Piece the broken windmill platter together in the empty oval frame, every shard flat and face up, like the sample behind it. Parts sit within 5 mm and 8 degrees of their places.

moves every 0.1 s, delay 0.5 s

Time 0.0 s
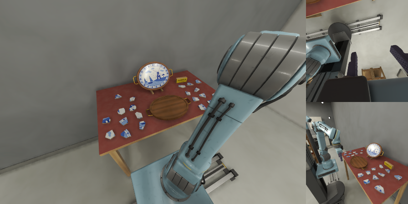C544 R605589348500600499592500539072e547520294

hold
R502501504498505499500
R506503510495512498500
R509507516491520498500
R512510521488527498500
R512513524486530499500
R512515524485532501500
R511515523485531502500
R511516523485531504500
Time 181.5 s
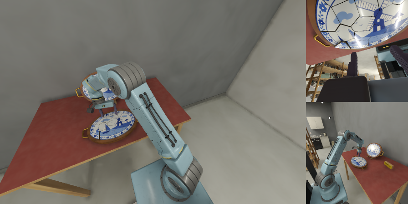C544 R423627349506596472599499517072e479543320

R495505497503502500500
hold
R500500500
hold
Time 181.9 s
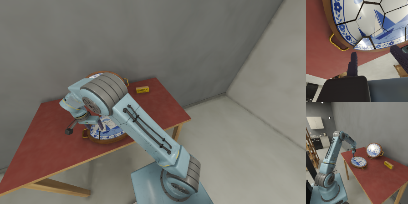C544 R405638336501600495600499493072e467546306

R500505500
R500512501
R500515501
R501513500
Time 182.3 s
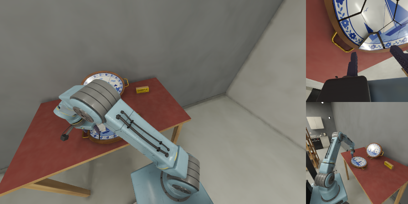C544 R402641334500600501599500488072e464548302

R501510500
R500507500
R501504500
R502501500
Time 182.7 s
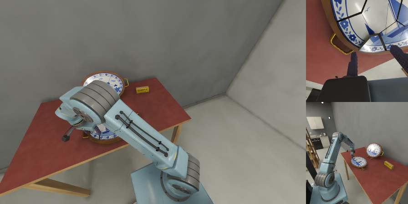C544 R402645334501600501599500488072e463549303

R503499500
R503499500
R503500499
R503500499
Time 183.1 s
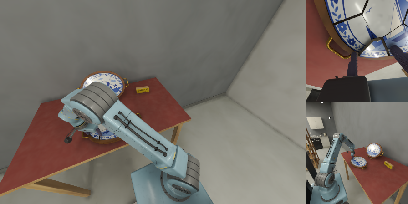C544 R402648334501600501599499488072e461551304

hold
hold
hold
R499499500
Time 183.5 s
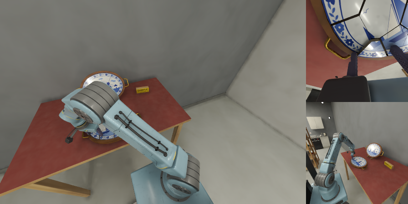C544 R403648334500600501599500488072e462550304

R498497501
R498491500
R499484500
R499473500
R499464500
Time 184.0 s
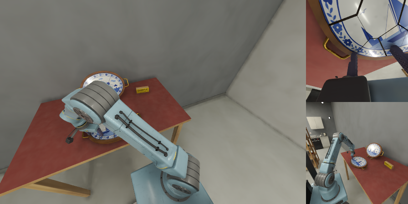C544 R404648334500600501599500488072e462550304

R500456499
R500452500
R500457500
R499466500
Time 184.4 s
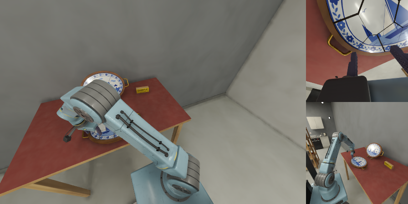C544 R403643334501600500599499488072e463548303

R499482500
R500495501
hold
hold
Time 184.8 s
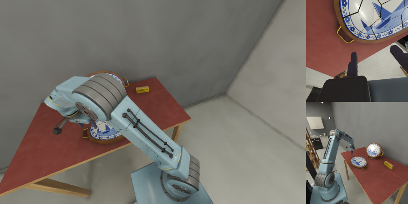C544 R403623334500600501599500488072e469542300

hold
hold
hold
hold
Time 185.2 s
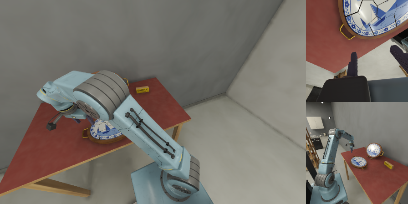C544 R403617334501600501599499488072e472540299

hold
hold
hold
hold
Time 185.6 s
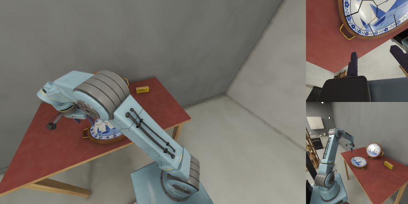C544 R403617334501600501599500488072e472540299

hold
hold
hold
hold
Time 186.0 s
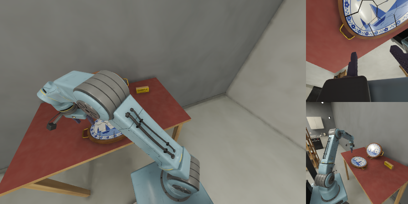C544 R403617334501600501599500488072e472540299

done
